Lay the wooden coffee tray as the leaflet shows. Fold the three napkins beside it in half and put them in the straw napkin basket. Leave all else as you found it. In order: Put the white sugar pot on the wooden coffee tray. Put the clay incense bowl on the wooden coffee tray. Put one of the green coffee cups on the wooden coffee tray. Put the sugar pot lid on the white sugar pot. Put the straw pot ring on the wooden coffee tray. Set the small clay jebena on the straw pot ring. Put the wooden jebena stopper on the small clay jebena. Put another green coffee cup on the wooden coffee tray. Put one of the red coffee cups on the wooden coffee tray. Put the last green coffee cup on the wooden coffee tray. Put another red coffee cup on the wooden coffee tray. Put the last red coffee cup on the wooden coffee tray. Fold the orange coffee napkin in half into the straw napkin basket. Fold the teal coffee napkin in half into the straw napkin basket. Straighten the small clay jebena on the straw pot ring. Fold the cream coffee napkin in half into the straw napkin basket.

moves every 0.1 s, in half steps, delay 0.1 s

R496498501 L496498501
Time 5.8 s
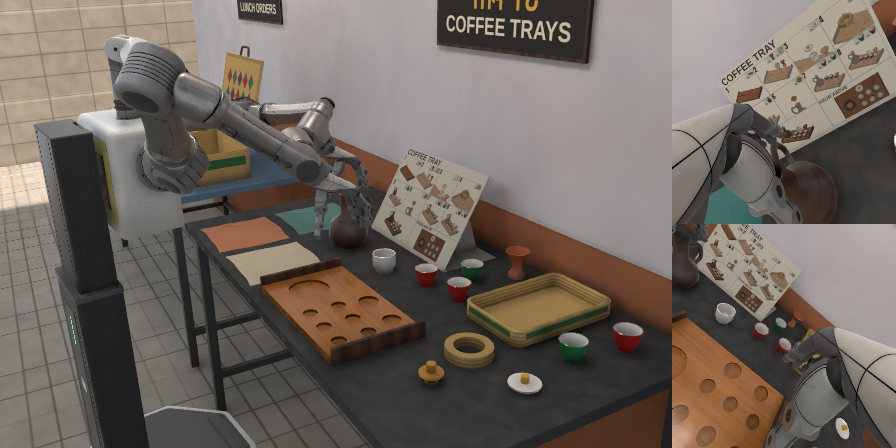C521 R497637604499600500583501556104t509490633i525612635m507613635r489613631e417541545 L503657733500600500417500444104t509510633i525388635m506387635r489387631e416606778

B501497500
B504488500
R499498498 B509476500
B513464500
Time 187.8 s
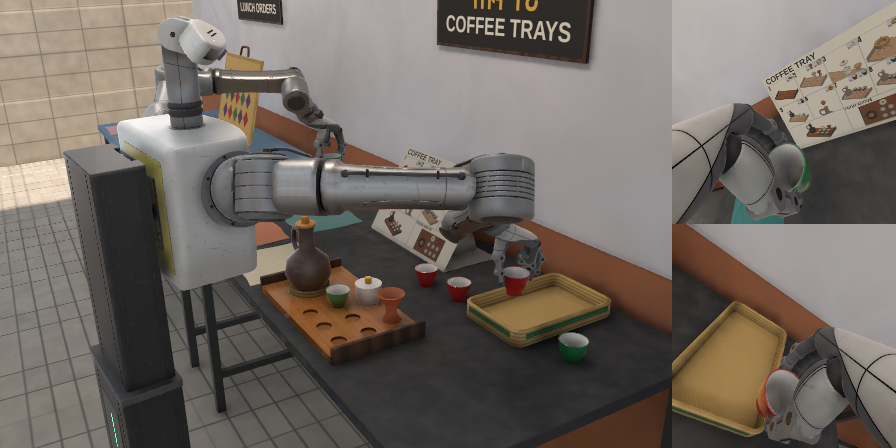C521 R594666593501600500594499533051t513515634i526580635m507583635r489547560e563583499 L491631729500600500431500428049t513483634i525418635m507417635r489453560e385568706

R402496522501494502500t500509499 Lt504490499
R403496524t500510499 Lt504490500
R406498523500496500500t500510499e507510540 Lt504490500
R405498524498494501500t500510499 Lt504490499
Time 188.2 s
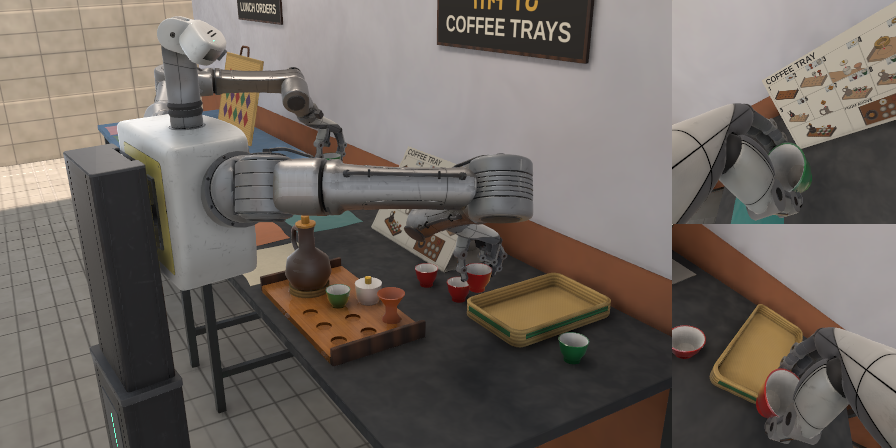C521 R573665598500600501593499536051t513515634i526580635m507583635r489547560e564584503 L490631729500600500431500428049t513483634i525418635m507417635r489453560e386568706

R406498521t500509499 Lt504490499
R404498522499496503500t500509499 Lt504490499
R404498522501494502500t500509499e501514559 Lt504491499
R404496522500494500500t500510499 Lt504491499
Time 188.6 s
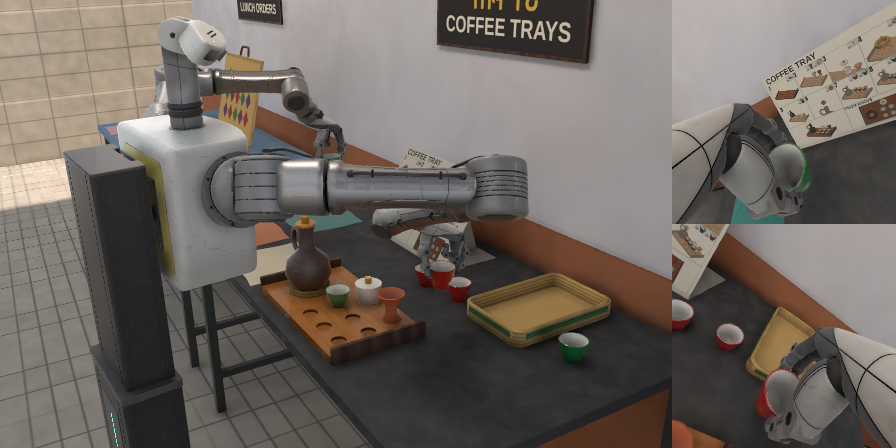C521 R553665603500600500592500539051t513514634i526580635m507583635r489547560e565587513 L491631730500600500431500428049t513483634i526418635m507417635r489453560e386569706

R406496521500494500500t500510499 Lt504491499
R406498521t500510499 Lt504490499
R406498521499496503500t500509499e488520578 Lt504490499
R404498522499496503500t500509499e484518584 Lt504490499
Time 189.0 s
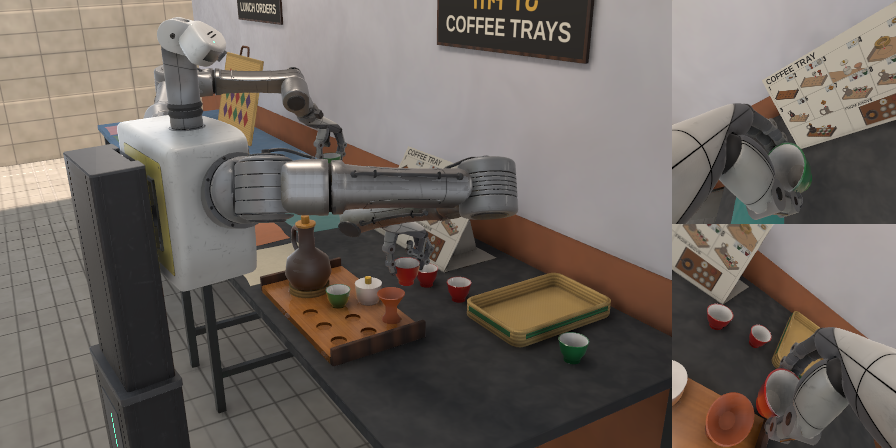C521 R533665608500600500591500542051t513515634i526580635m507583635r489547560e564592527 L490631730500600500431500428049t513483634i526418635m507417635r489453560e386569706

R404496522500494500500t500509499e478524585 Lt504490499
R404498522500494500500t500510499e476526584 Lt504491499
R408506520t500510499e469530584 Lt504491499
R415522518500496500500t500509499e465538577 Lt504491499
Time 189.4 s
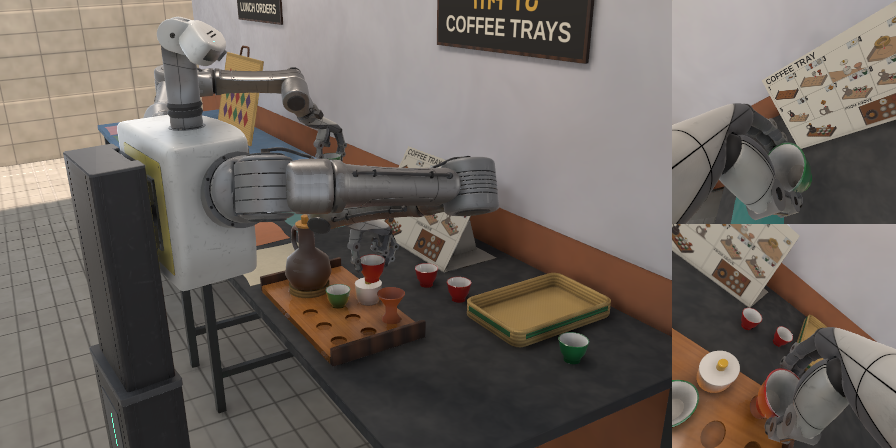C521 R513664613500600500589500546051t513515634i526580635m507583635r489547560e560596545 L490631730500600500431500428049t513483634i525418635m507417635r489453560e386569706

R439550512t500509499e467552553 Lt504490499
R468576505501498502500t500509499e476556523 Lt504490499
R489580499t500510499e484552503 Lt504490499
R499570496t500510500i499495500e490542495 Lt504490499
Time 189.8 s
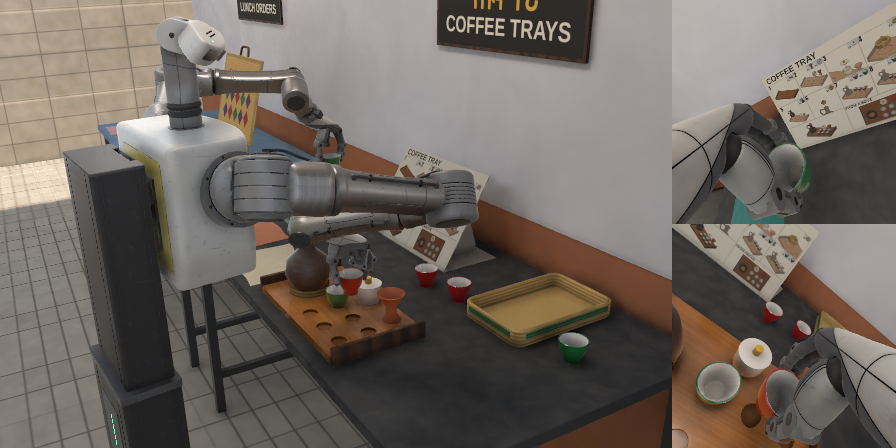C521 R502677616500600500588500547051t513514634i526580635m507583635r489547560e553606557 L490631730501600500431500428049t513483634i526418635m507417635r489453560e386569706

R501554496t500509499e492532494 Lt504491499
R499540496t500509499e494522496 Lt504491499
R499520498t500509499i499495499 Lt504491499
Rt500510499 Lt504490500
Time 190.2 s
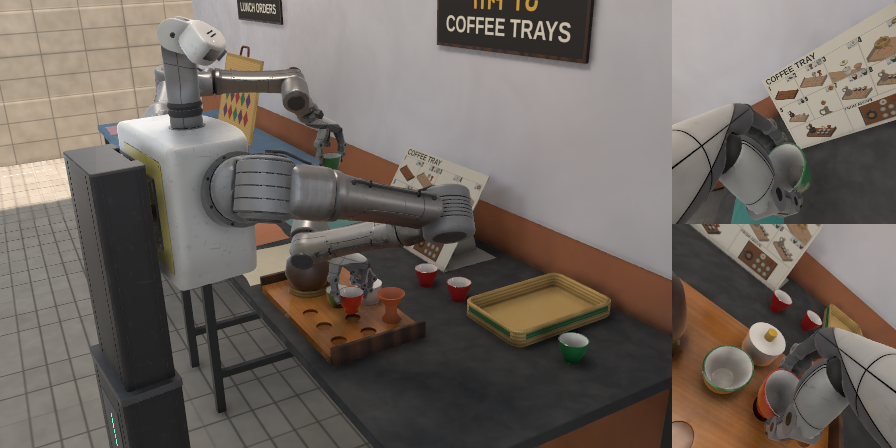C521 R502687616500600500588501547051t513514634i526580636m507583635r489547560e551614556 L491631729501600500431501428049t513483634i525418635m507417635r489453560e386569706

Rt500510499 Lt504490500
R499498496t500510499 Lt504490500
Rt500509499 Lt504490499
Rt500509499 Lt503490499m499505500
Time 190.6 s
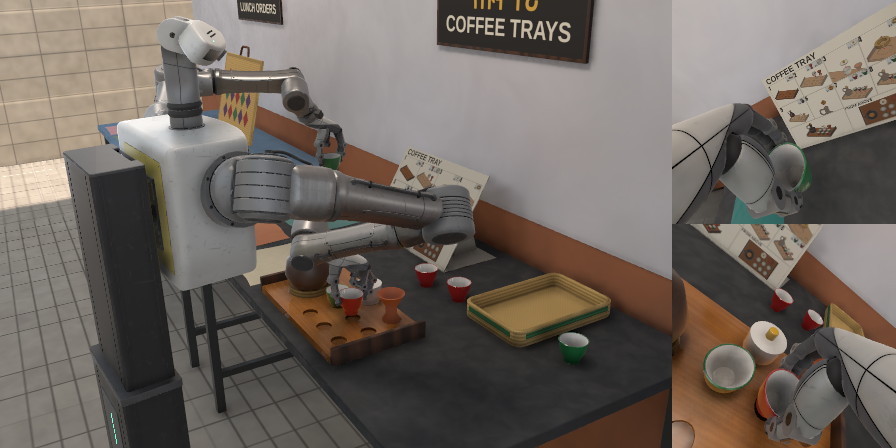C521 R502688616499600500588501547051t513514634i526580636m507583635r489547560e551614556 L490631730501600500431500428049t513483634i526418635m507417635r489453560e386569706

R501500497t500510499 Lt503490499
R504500499t499510499 Lt503491499
Rt499510499 Lt503491499m500505499
R501498497t499510499 Lt503491499
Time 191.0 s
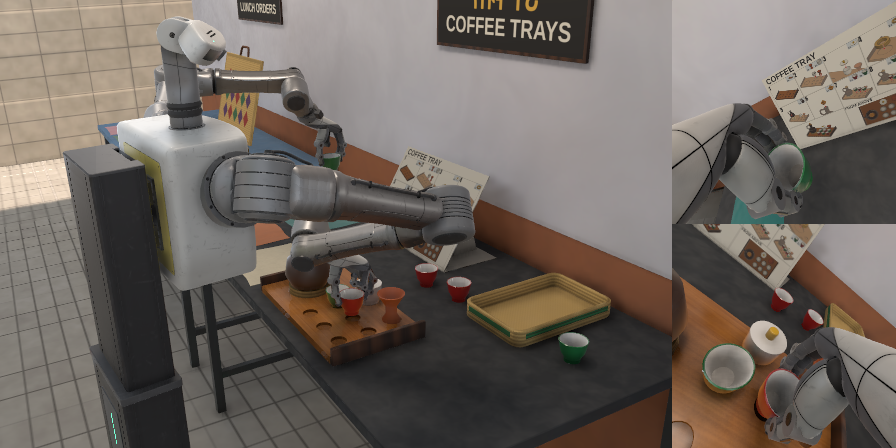C521 R503688616499600500588501547051t513514634i526580635m507583635r489547560e551614556 L490631730501600500431500428049t513483634i525418635m506417636r489453560e386569706

Rt499510499 Lt503490499
Rt499510499 Lt503490499
Rt499510499 Lt503490499
R500502494499500498500t499510499 Lt503490499
R499504492501500496500t499510499 Lt503490499
R500506494t499510499 Lt503490499
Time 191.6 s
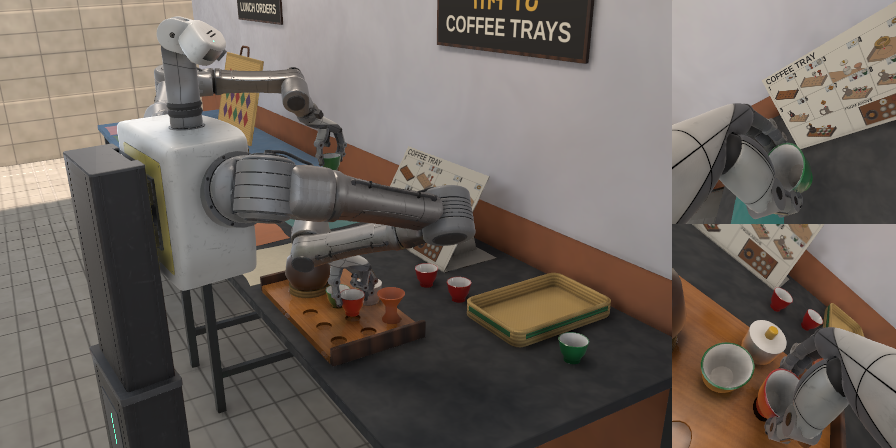C521 R503689616500600500588500547051t513514634i526580635m507583635r489547560e551614556 L490631730501600500431500428049t513483634i525418635m506417636r489453560e386569706

R499508496t499510499 Lt503490499
R499510498t499510499 Lt503490499
R499510498t499510499 Lt503491499
R499510498t499509499
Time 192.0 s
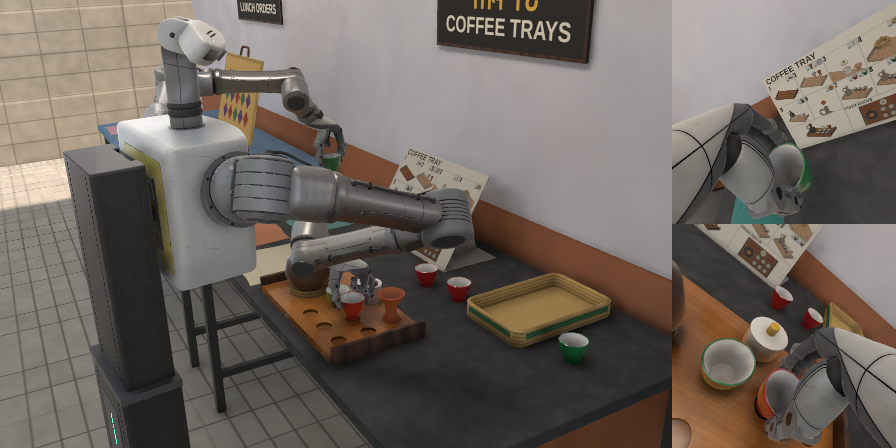C521 R503691615501600500588499547051t513514634i526580635m507583635r489547560e550616556 L490631730501600500431500428049t513483634i525418635m506417636r489453560e386569706

R499510496t499509499
R499510496t499510499
R501510497t499510499
Rt499510499
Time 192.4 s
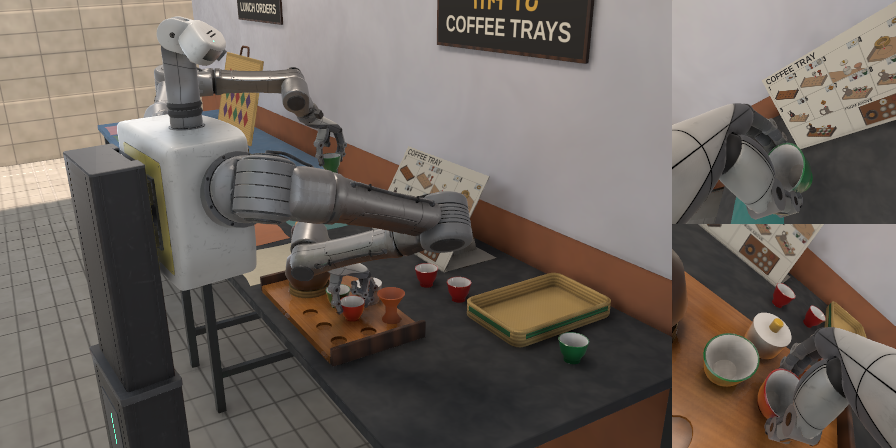C521 R503693615501600500588499547051t513514634i526580635m507583635r489547560e550618556 L490631730501600500431500428049t513483634i525418635m506418636r489453560e386569706

Rt499510499
Rt499510499m500497500
Rt499510499
Rt499507500i500497500
Rt500502500i500499500m500499500
R499502496t500499500i500501500m500500499
Rm500501500
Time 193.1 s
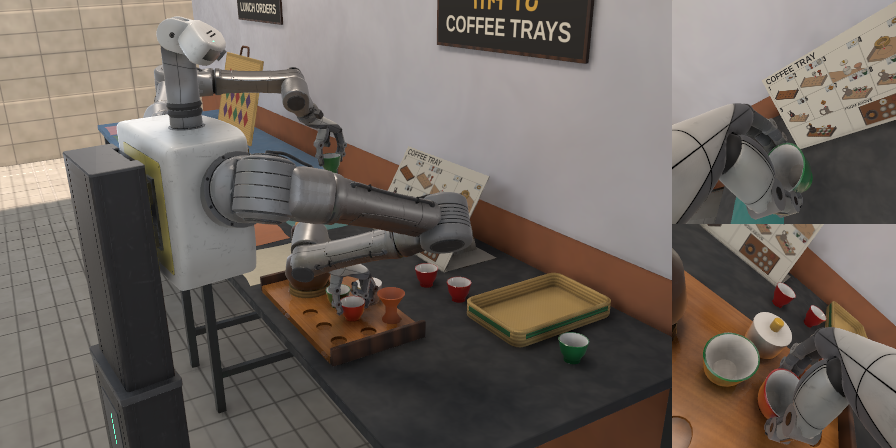C521 R503693615501600500588499547052t513514634i526580636m507583635r489547560e550618555 L490631730501600500431500428049t513483634i525418635m506418636r489453560e386569706

Rt500499500i500501500m500501500
R499498498t500499500i500501500m500502500
Rt500497500i500503500m500503500
Rt499494500i500509500m500507500r500499503
Rt499492500i500513500m500510501r500499506
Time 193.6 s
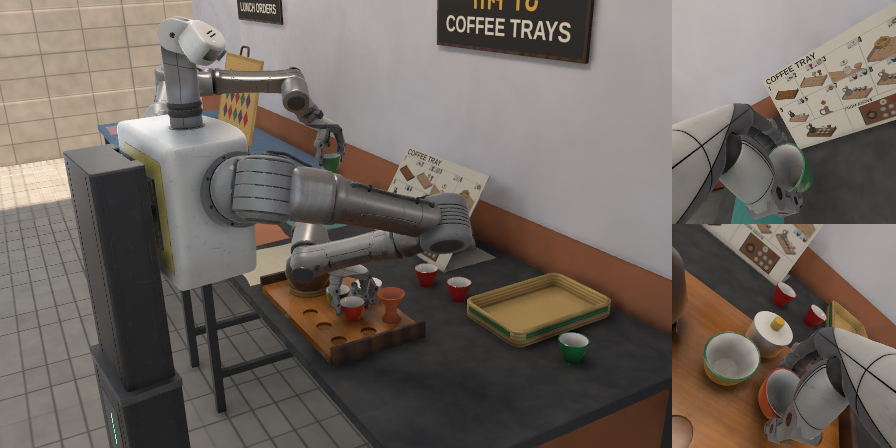C521 R503694615501600500588499547056t512512634i526582636m507585635r489547560e550618555 L490631730501600500431500428049t513483634i525418635m506418636r489453560e386569706

Rt499493500i500512500m500509501r500499506
Rt500497500m500506500r500499506
Rr500498505
Rt500501500
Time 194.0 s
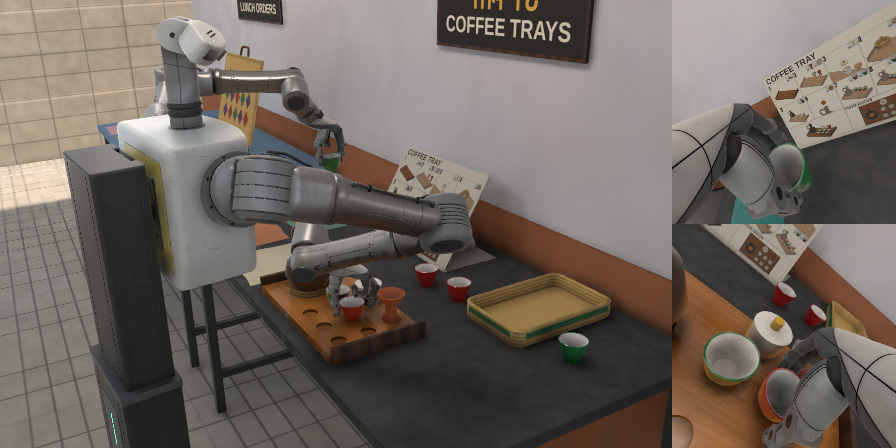C521 R503694615501600500588499547075t511504634i526596636m507596636r489545567e550618555 L490631730501600500431500428049t513483634i525418635m506418636r489453560e386569706

Rr500499502
Rr500500501
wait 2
R499482496
R499464496e506474506
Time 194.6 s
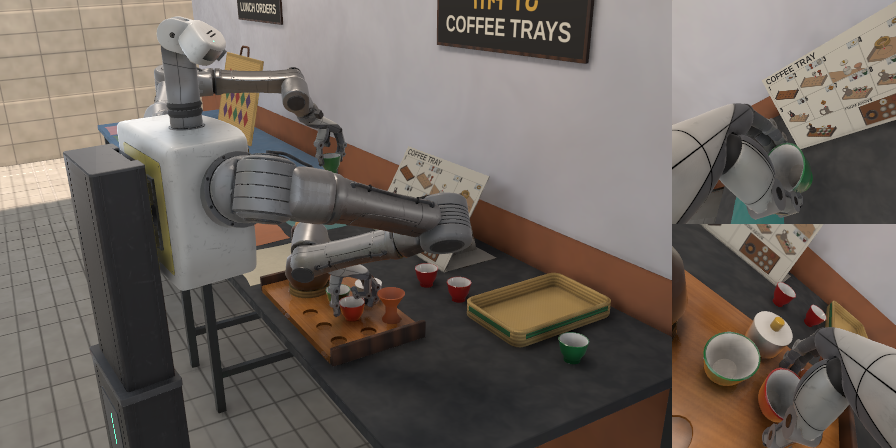C521 R503694615501600500588499547075t511505634i526597636m507597635r489544571e550618555 L490631730501600500431500428049t513483634i525418635m506418636r489453560e386569706

R499442498e511462507
R499426498e513454506
R505414496e515446501
R516412490500498500500
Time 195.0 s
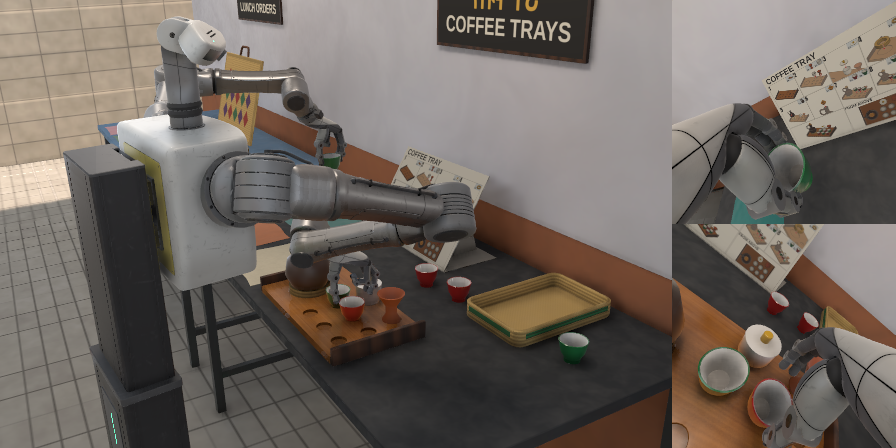C521 R503683615501600500588499547075t511505634i526597636m507597635r489544571e552612556 L490631730501600500431500428049t513483634i525418635m506418636r489453560e386569706

R542436480500492500500
R569466468498486501500
R588488462498482501500e543446395
R592498461500482500500e536448389
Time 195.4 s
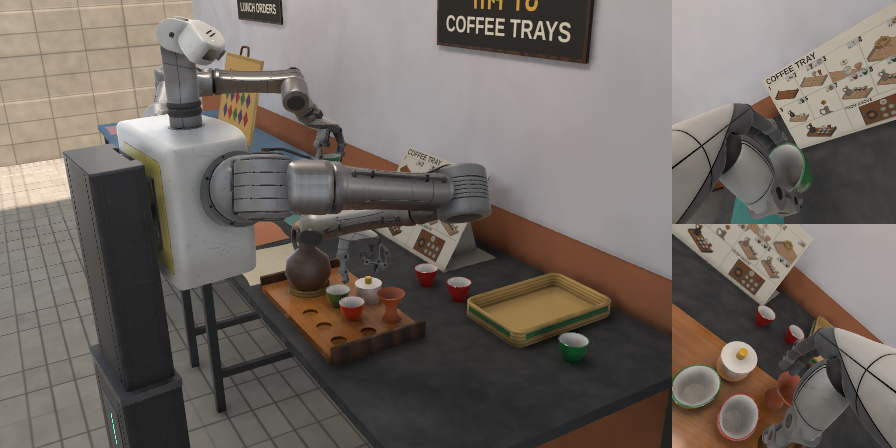C521 R511670612501600500585499552075t511505634i526597636m507597635r489544571e558600547 L490631730501600500431500428049t513483634i525418635m506418636r489453560e386569706

R590502461502482499500
R590502461500482500500
R590502461500482500500
R590502461500482500500e502464400
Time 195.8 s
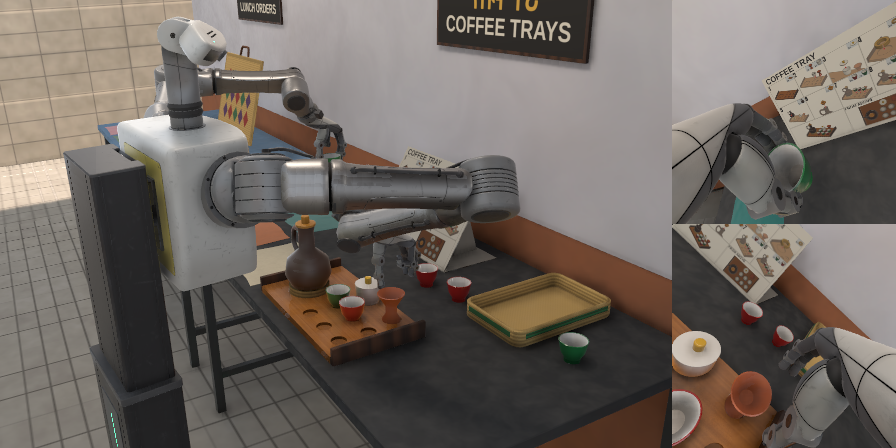C521 R531670604501600500578500563075t511505634i526597636m507597635r489544571e564591523 L491631729501600500431501428049t513483634i525418635m506418636r489453560e386569706

R590502461500482500500e499462410
R592502461502482499500e493466411
R590502461502482499500e489470423
R590502459500484500500
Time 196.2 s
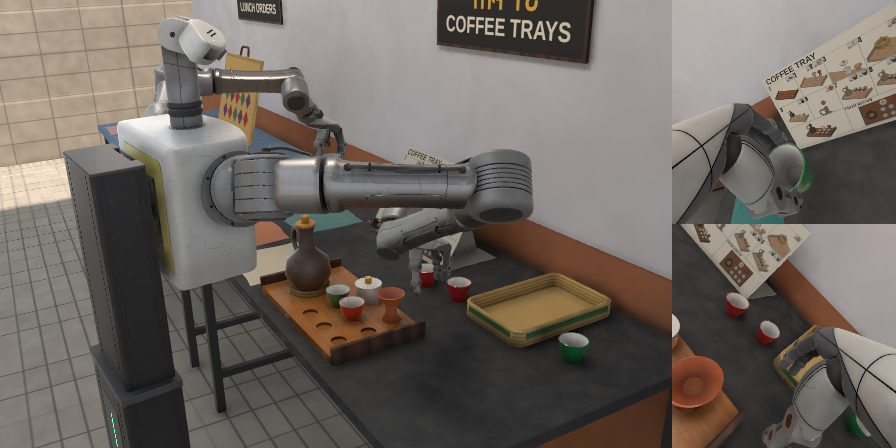C521 R550671597501600500568500573075t511505634i526597636m507597635r489544571e564583503 L491631729501600500431500428049t513483634i525418635m506418636r489453560e386568706

R590502461501484502500
R590502461501482502500
R590502461500482500500
R590502461502482499500e492476484
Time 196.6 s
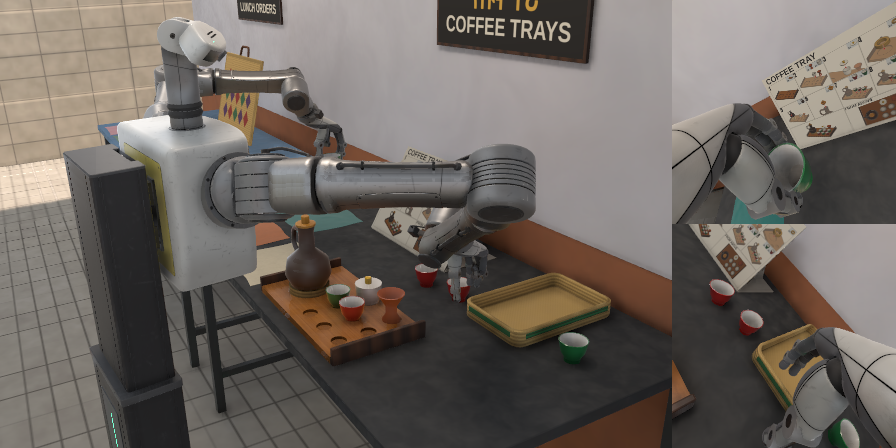C521 R570672589500600500558500581075t511505634i526597636m507597635r489544571e561578490 L491631729501600500431501428049t513483634i525418635m506418636r489453560e385569706

R590502461502484499500
R591500463500482500500
R588504462500482500500
R589502464500482500500 Lt500491499m501505498
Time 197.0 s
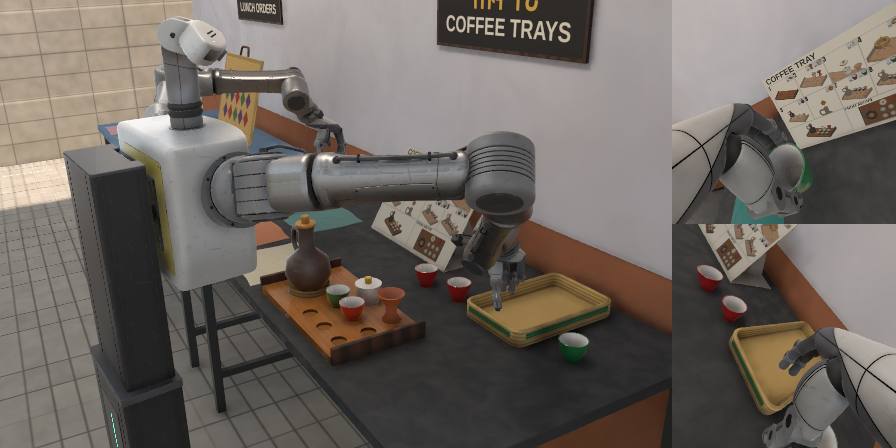C521 R589672581500600500547500588075t511505634i526597636m507597635r489544571e560572488 L491631729501600500431501428049t513483634i525418635m506418636r489453560e386569706

R588504462500484500500 Lt500491499
R589500464500484500500 Lt500490499
R576500468499486498500 Lt500490499
R563498475499488498500e509502552 Lt500490499
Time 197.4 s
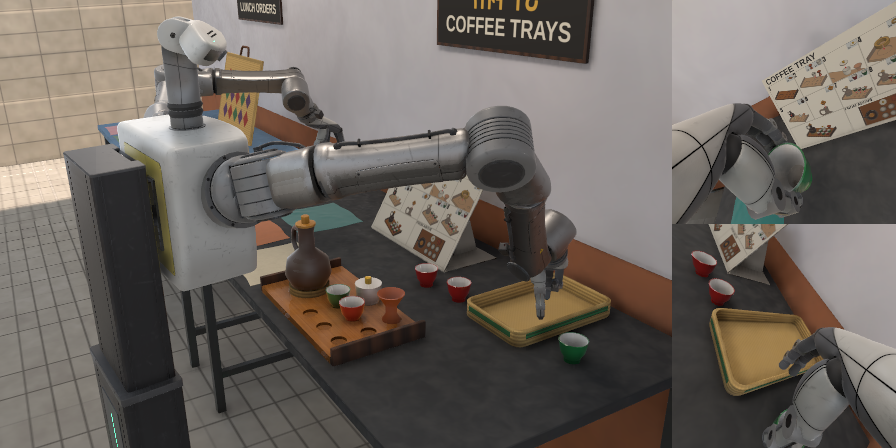C521 R608674574500600500535500594075t511505634i526597636m507597635r489544571e561565497 L491631729500600500431501428049t513483634i525418635m507418635r489453560e386569706

R545500478500490500500e508518531 Lt500490499
R532500483500492500500e506522519 Lt500490499
R516500490e504516511 Lt500490499
Re503510508 Lt500490499
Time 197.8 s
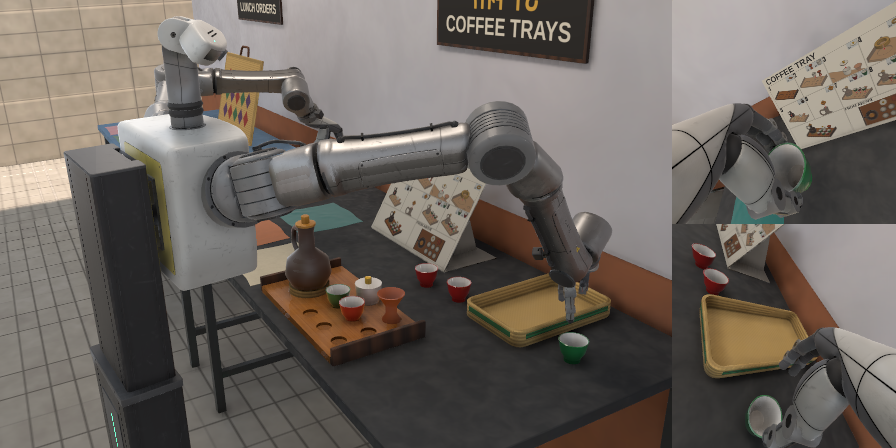C521 R620673569500600500527500596075t511505634i526597636m507597635r489544571e562566504 L491631729501600500431501428049t513483634i525418635m507418635r489453560e385569706

Lt500490499
Lt500490499
Lt500490499
Lt500490499
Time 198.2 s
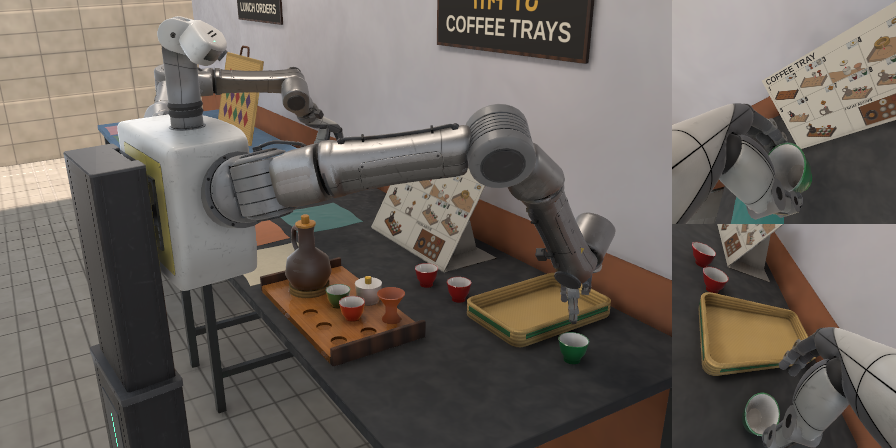C521 R620674569500600500527500596075t511505634i526597636m507597635r489544571e562566504 L491631729501600500431501428049t513483634i525418635m507418635r489453560e385569706

R501504496t499496500i500504500m500504500 Lt500490499
R503514497 Lt500490499i500504500
R506528498e507538508 Lt500490499
R509542497498500501500e506552506 Lt500490499
R511552496e509568508
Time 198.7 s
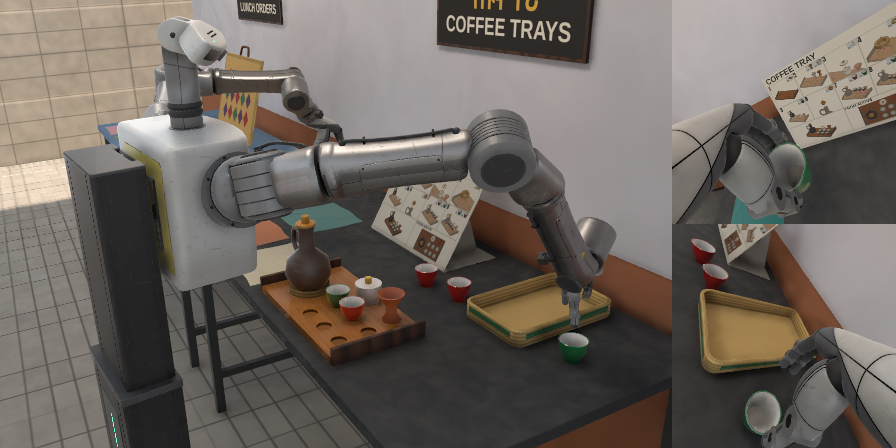C521 R621677569500600500527500596083t511502634i526600636m507600635r489544571e563570504 L491631729501600500431501428049t513483634i526418636m507417635r489453560e385569706

R509560497e506574504
R505560496e506574504
R501552496
R497540499
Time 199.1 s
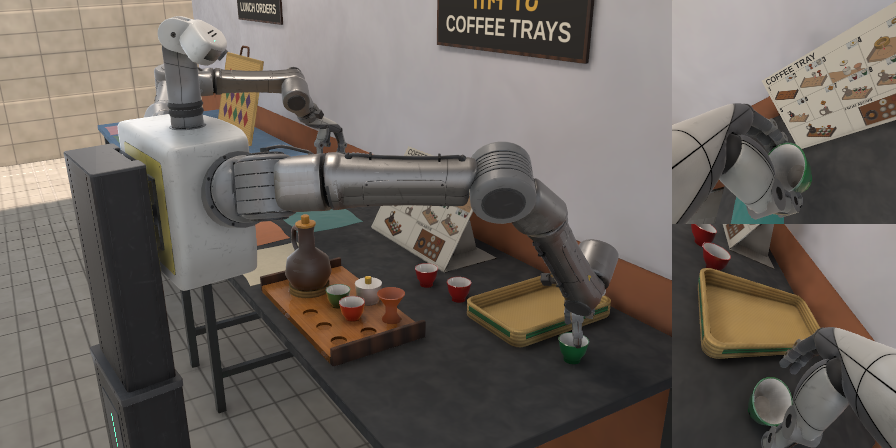C521 R623689569499600499527501596083t511501634i526600636m507601635r489544571e564583504 L491631729500600500431500428049t513483634i526418636m507417635r489453560e385569706

R497528499
R497516499
R499506498
hold
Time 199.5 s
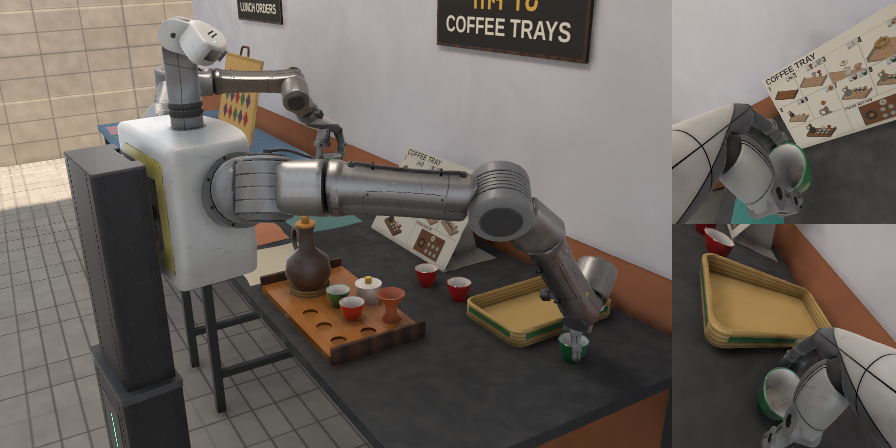C521 R623696568500600499527501596083t511501634i526600636m507601635r489544571e564590505 L491631729501600500431501428049t513483634i526418636m507417635r489453560e385569706

hold
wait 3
R496498499
hold
hold
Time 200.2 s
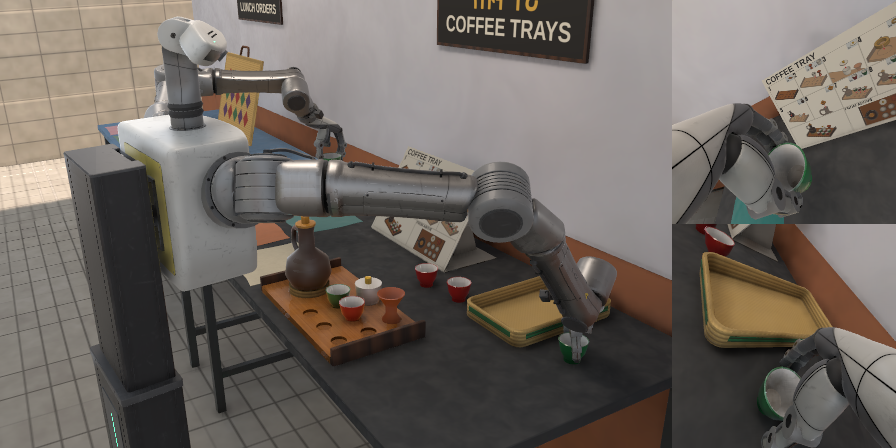C521 R623696569500600499527501596083t511501634i526600636m507601635r489544571e564590505 L491631729500600500431500428049t513483634i526418636m507417635r489453560e385569706

hold
Rt500503500i500497500m500496500
Rt501504500i500496500m500495500
Rt501504500i500496500m500495500
Rt501504500i500496500m500495500
Rt501504500i500496500m500495500
